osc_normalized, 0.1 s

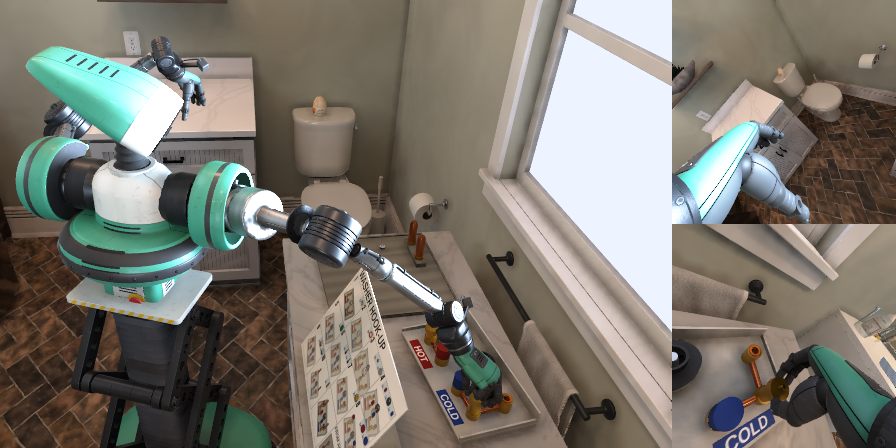R -52 -819 890, -5 -2 -100, -34 -94 3, 27, tips 15 26 124, 24 69 125, 6 67 126, -10 43 56, -22 42 51. L 489 82 1237, 0 0 -100, -100 0 0, 96, tips 15 12 123, 21 -106 124, 4 -106 125, -13 -107 122, -28 -104 102. Base. Camera -918 -646 1884, 81 16 -56, 22 -97 4

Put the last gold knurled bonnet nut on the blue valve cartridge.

[-0.002, 0.000, -0.017, 0.000, 0.000, 0.000, 0.75, 0.000, 0.000, 0.000, 0.000, 0.000, 0.000, 0.000, 0.000, 0.000, 0.000, 0.000, 0.000, 0.000, 0.000, 0.000, 0.000, 0.000, 0.000, 0.000, 0.000, 0.000, -1.00, 0.000, 0.000, 0.000, 0.000, 0.000, 0.000, 0.000, 0.000, 0.000, 0.000, 0.000, 0.000, 0.000, 0.000, 0.000, 0.000, 0.000, 0.000]
